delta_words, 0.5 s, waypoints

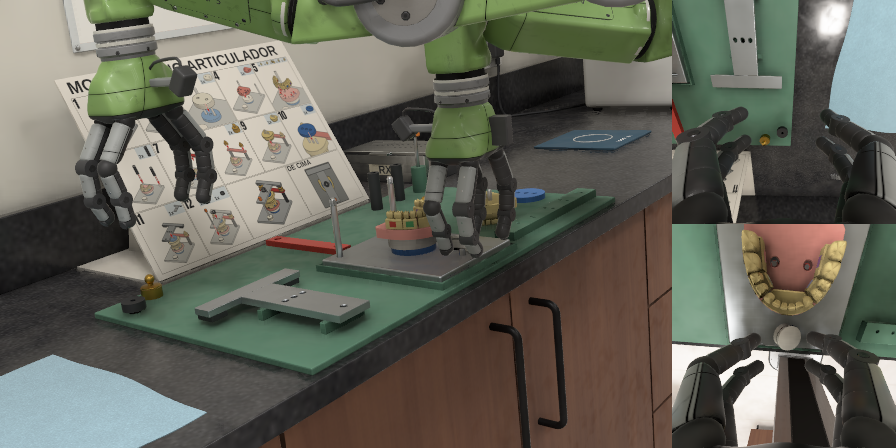R 121 280 961, 0 100 0, 58 0 81, 50, tips 18 -33 147, 18 33 147, -18 33 146, -18 -33 147. L -213 183 896, 0 100 0, -67 0 -74, 80, tips 18 48 147, 18 -48 147, -18 -48 147, -18 48 146. Base. Camera 327, -3 25 97, 99 13 0

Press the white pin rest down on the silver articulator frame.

R down 9 cw 1 close 1t500503500i500498500m500498500r500502500 L right 0 open 1t500499500i500500500r500500500 B500500500
